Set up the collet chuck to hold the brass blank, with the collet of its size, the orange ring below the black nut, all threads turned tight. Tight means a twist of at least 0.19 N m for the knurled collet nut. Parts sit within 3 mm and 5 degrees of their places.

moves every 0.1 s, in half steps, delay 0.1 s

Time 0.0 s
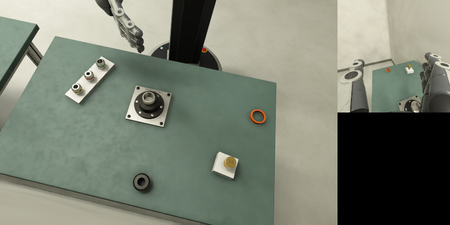C566 R503602361586507449448511415152t500408676i530590678m500590678r470590678e490517430

hold
Ri500503499r500503499
Ri500513494r500513494
Ri500520490r500520490
Ri500528483r500528483
Ri500522485r500522485
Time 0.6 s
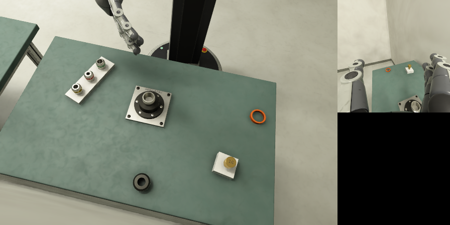C566 R503602361586507449448511415152t500408676i530605671m500590678r470605671e490517430

Ri500512491r500512491
Ri500506495r500506495
Ri500503497r500503497
Rt500501500m500499500
R507504498501500502500t500509500i500502498m500491500r500502498
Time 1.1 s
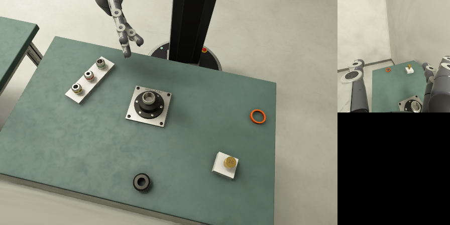C566 R503602361586507449448511415152t500407676i530622659m500590678r470622659e490517430

R518510495501500504500t500512500m500488500
R537522488504500507500t500511500m500489500
R555534481507498512500t500509499m500490499
R574546473507498519500t500507499m500489499
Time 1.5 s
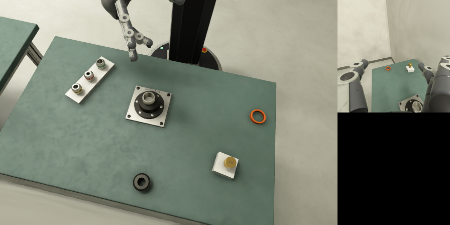C566 R508606359585512449448511415134t500419676i530622660m500577679r470622660e493516428

R588554469509500521500t500507500m500489500
R594558469510500524500t500507500m500488500
R596558469512500524500t500507500m500488500
R594558469512500524500t500508500m500488500
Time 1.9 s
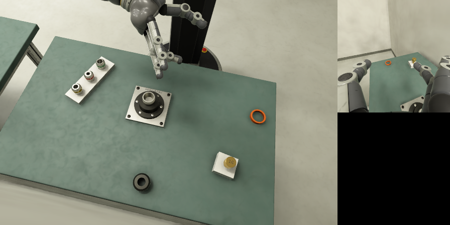C566 R530620352582530452448508415109t500428676i530622660m500561678r470622660e506512419

R594558469510500524500t500508500m500488500
R594558469509500526500t500509500m500495500
R596558469511502526500t500509500m500495500
R598558470512502524500t500509500m500496500
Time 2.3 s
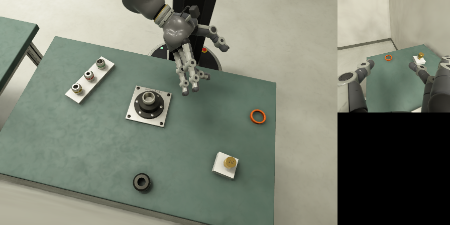C566 R548632346577545455447506415092t500436676i530622660m500552678r470622660e516511413

R596558469510502524500t500510500
R595560467509500526500t500510500m500498500
R597558467511500526500t500501500i500502498m500494500r500502498
R599558466512502524500t500510499i500499500m500480497r500499500
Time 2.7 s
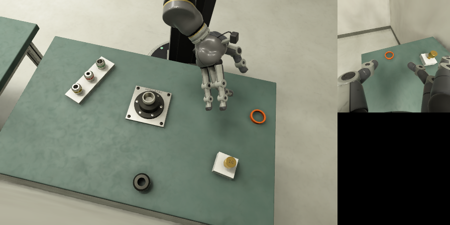C566 R569646339568561460446504416078t500447676i530622660m500548678r470622660e530512405

R599558468510502524500t500501500i500503497m500498500r500503497
R592562468508502523500t500503499m500506500
R587566471508502523500i500508493r500508493
R571570477507502519500i500505496r500505496
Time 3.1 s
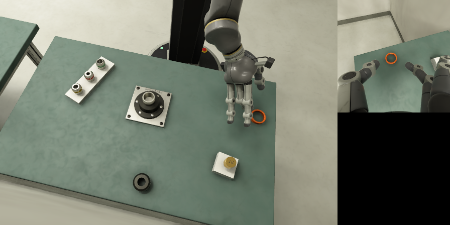C566 R590660332556575465446502416071t500450676i530620661m500544678r470620661e546517397

R546574484503502511500i500505496r500505496
R521564491500502506500i500501499r500501499
R505546495
R501524496
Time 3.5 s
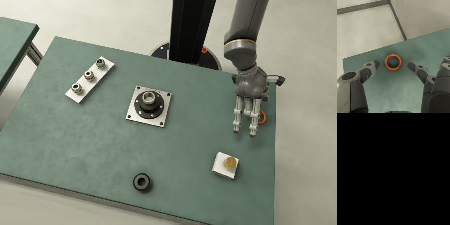C566 R598675330550580467445500417074t500450675i530624658m500548678r470624658e556527388

R501508498
R500500500500500500500i500502498r500502498
hold
hold
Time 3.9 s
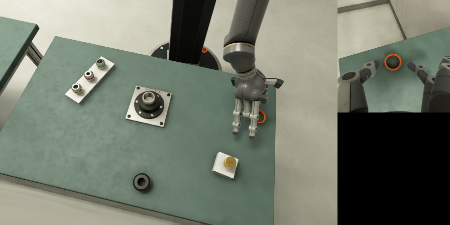C566 R598677329550580467445500417074t500450675i530623659m500548678r470623659e557529387

R502506499
R505516497
R510528495
R513536491
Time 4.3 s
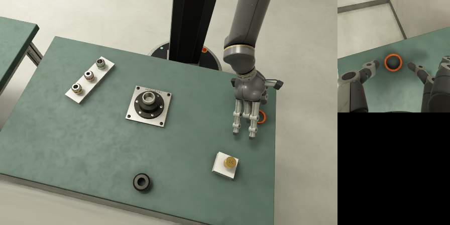C566 R599679329550580467445500417074t500450675i530623659m500548678r470623659e558531386

R513536491
R510526495
R505514497
hold
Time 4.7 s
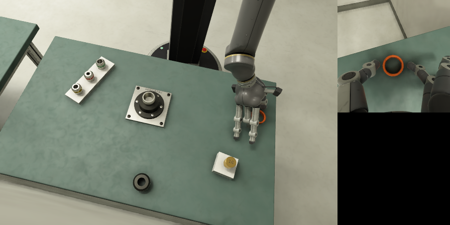C566 R602686327550580467445500417074t500450675i530623659m500548678r470623659e561537382

Rt500500501
Rm500500501r500502498
Rt500501501i500502498m500499501
R500506500t500509500m500491500
Rt500512500m500488500
Rm500488500
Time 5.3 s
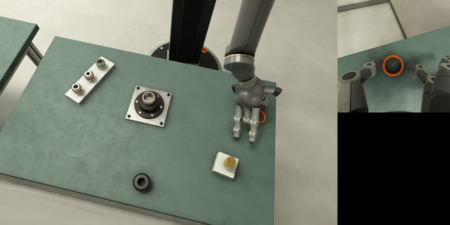C566 R602686327550580467445500417073t500450676i530622659m500547678r470622659e561537382

Rt500503500m500499500
Rt500505499i500502498m500495499r500501499
Rt500508499i500498501m500490498r500498502
Rt500510499i500494505m500488498r500493506
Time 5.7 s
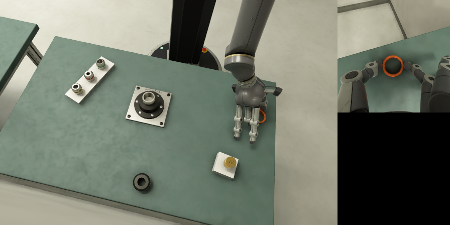C566 R602686327551580467445500417058t500456676i530622660m500538678r470622659e561537382

Ri500492506r500490508
Rt500510498i500494505m500491498r500490508
Ri500496503m500490498r500490508
Ri500498501
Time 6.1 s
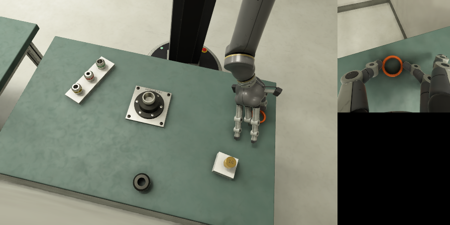C566 R602686327550580466445500417054t500458676i530610669m500535677r470619662e561537382

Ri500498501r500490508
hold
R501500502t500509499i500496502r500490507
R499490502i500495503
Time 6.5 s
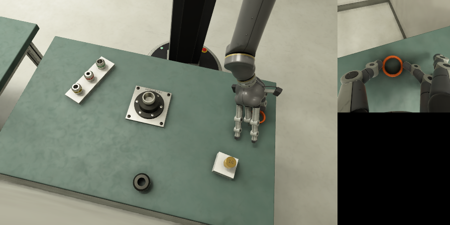C566 R601685327550580466444499417053t500458675i530608670m500535677r470617664e561537382

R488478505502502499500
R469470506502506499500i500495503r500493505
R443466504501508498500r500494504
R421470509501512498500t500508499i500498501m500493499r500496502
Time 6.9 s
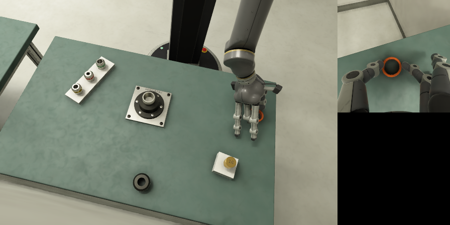C566 R598681328549580465443499418041t500463675i530603673m500528676r470608670e559533384

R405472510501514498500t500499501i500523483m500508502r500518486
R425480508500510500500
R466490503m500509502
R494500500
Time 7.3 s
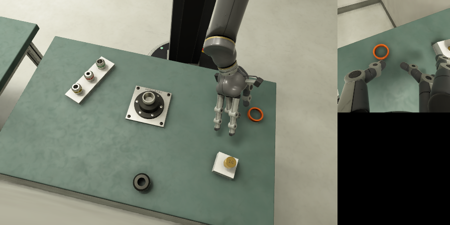C566 R580675329546580461436500424040t500467675i530617663m500530677r470618662e551527388

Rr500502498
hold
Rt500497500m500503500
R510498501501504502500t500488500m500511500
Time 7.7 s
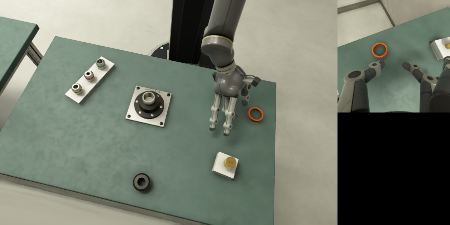C566 R580675329546580461436500424045t500465676i530624657m500533678r470624658e551526388

R524498503505508505500t500485500m500514500
R546494507508516509500
R564492508511524512500
R570492510513526512500
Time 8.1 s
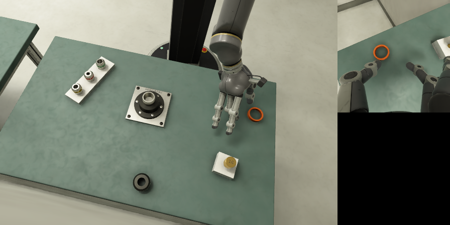C566 R585675330541583461431500428069t500453676i530624657m500545678r470625657e557524390

R564496510513524512500
R542504506508516509500
R522516502505506505500
R506514500501502502500
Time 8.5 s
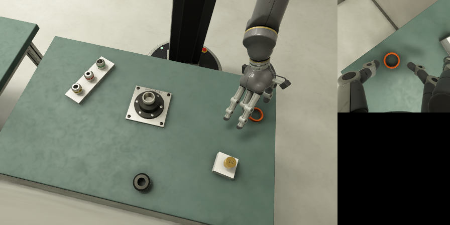C566 R597674332528589463419500441074t500450676i530624657m500547678r470625657e571522395

R502504499
hold
hold
R501510498
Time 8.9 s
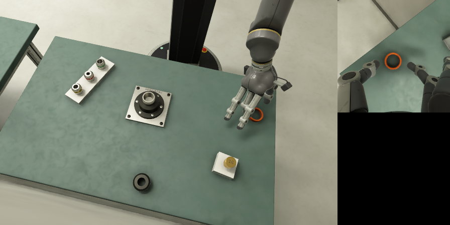C566 R598676332526589463419500441074t500450676i530624657m500547678r470625657e573523395

R503522497
R506534493501500498500
R507540491e509534476
R505534491
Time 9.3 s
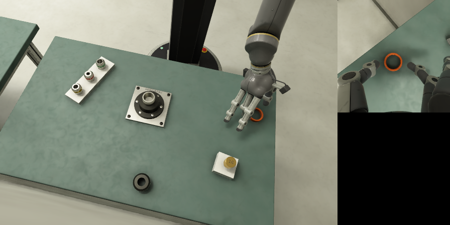C566 R599681331527589463419500441074t500450676i530624657m500547678r470625657e575527392

R502524494
R502510499
R502506501
Rm500501501
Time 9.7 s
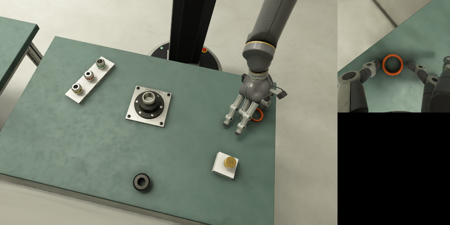C566 R600685330527589463419500441074t500450676i530624657m500547677r470625657e577531390

hold
Rt500504500m500496501
Rt500512501m500488501
hold
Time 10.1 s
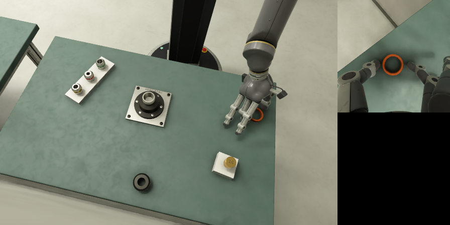C566 R600685330527589463419500442070t500452676i530624657m500546678r470625657e577531390

Rt500512500m500488500
R499508502502500501500t500503499i500500501m500496499r500499501
Rt500507498i500495504m500492498r500495504
Rt500509498i500493506m500488497r500493506
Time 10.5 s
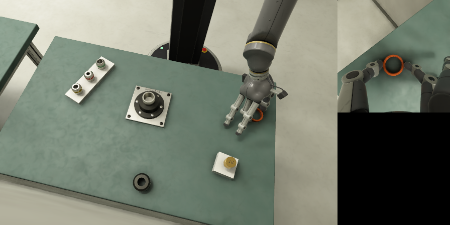C566 R600685330527589463419501441056t500459676i530625657m500538678r470624657e577531390

Ri500490509m500488498r500493506
Ri500493505r500492506
Ri500495504r500492506
Ri500494504r500492506
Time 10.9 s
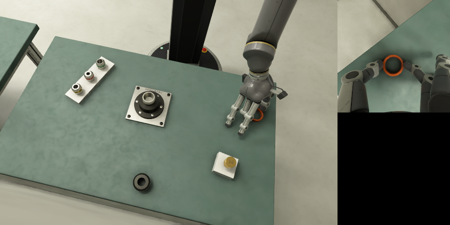C566 R600685330527589463419501442053t500459675i530612667m500536677r470615665e576531389

Ri500493504r500492505
hold
R498504501i500495503r500492505
R498496501i500494503r500492505
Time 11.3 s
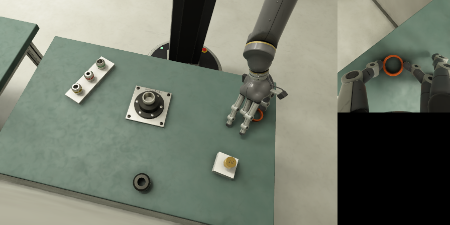C566 R600685330527589463419500441053t500459675i530605672m500536677r470612667e577531390

R498482501
R489464503500504500500r500492505
R470454502500510500500t500508499i500496502r500492504
R446460505501518498500
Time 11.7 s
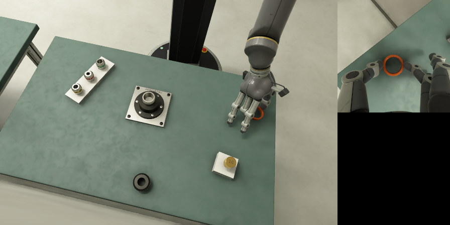C566 R598680330526589463418500443053t500460675i530599674m500536677r470604672e575528392

R424470505501524498500i500496501r500495502
R409476507500530500500r500495502e477474516
R402478507500532500500
R400480509500532500500
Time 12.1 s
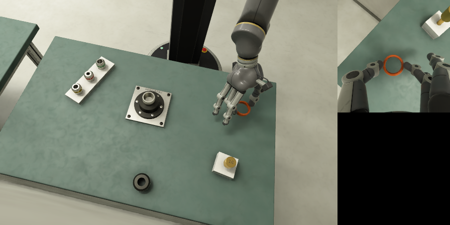C566 R578673331517589458407501463053t500460676i530595676m500536678r470596676e568519397

R400480509502534501500
R402480507501534502500
R400480507499532502500
R400480507500532500500e468484512
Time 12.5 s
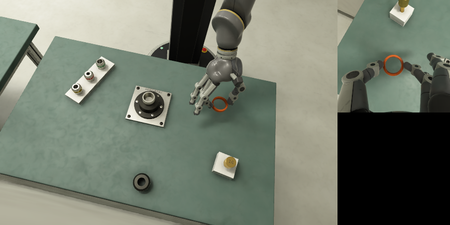C566 R558669333507589455401501485053t500460676i530595676m500536678r470595676e565516399

R398478506500534500500e461484512
R398478506499534502500e465486513
R400480507499532502500e468488512
R402480507502532501500
